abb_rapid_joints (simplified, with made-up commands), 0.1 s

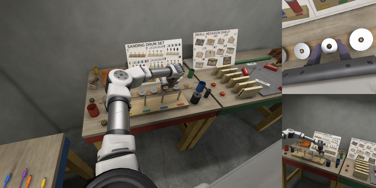R joints 10 94 107 74 108 68 -80, 771 -452 40, 43 -8 -90, -18 -98 0, 41. Torso joints 675. Base. Head -24 46. Camera 244 -33 628, 64 -28 -72, -40 -92 0
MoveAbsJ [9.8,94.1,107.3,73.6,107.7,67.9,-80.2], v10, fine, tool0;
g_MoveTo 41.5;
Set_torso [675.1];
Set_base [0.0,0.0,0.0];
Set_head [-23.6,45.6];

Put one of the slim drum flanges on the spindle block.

MoveAbsJ [6.9,97.8,105.1,78.3,105.5,70.7,-80.3], v200, fine, tool0;
g_MoveTo 31.5;
